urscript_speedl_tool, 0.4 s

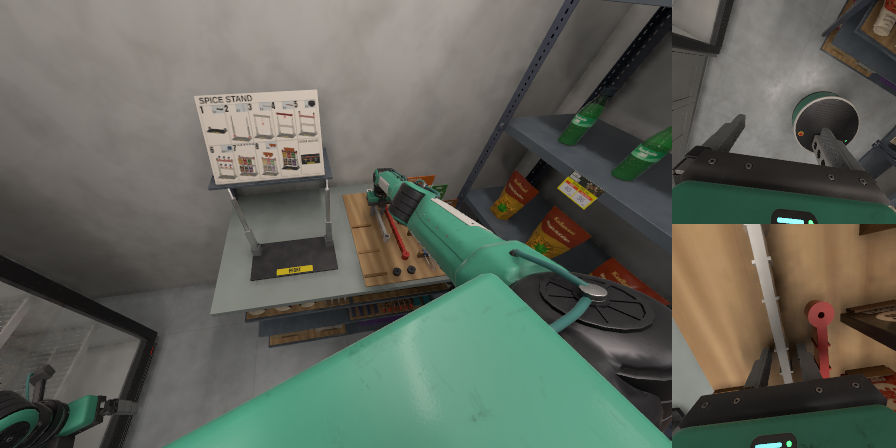R 197 768 743, 0 100 0, 99 0 15, 38. L -519 666 -7, 0 100 0, 90 0 43, 110. Base. Head -26 49. Camera 1653, 0 75 66, 100 0 0

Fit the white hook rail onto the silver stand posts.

speedl(in_tool([-0.001, 0.001, -0.002, 0.00, 0.00, 0.00]), a=5) # right
rq_move(255) # right
speedl(in_tool([0.000, 0.000, 0.000, 0.00, 0.00, 0.00]), a=5) # left
rq_move(0) # left
set_base([0.000, 0.000, 0.000])
set_head([0.00, 0.00])
